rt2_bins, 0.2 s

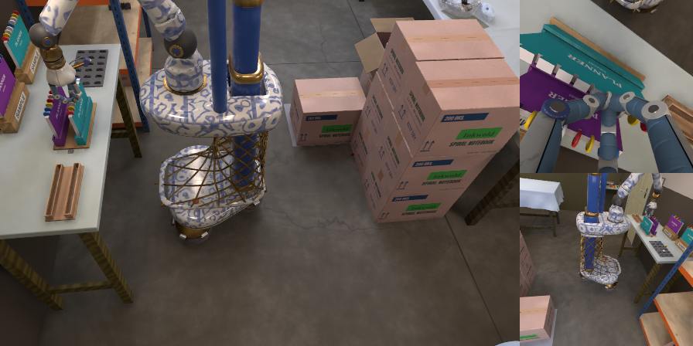R 445 90 922, -1 -1 -100, -4 100 -1, 0, tips 0 -8 145, 5 6 144, -5 6 144. Base. Camera -21 1178 1915, -12 -58 -80, -99 12 6

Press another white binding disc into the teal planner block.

0 128 128 121 128 128 128 188 128 128 128 128 128 128 128 128 128 128 128 128
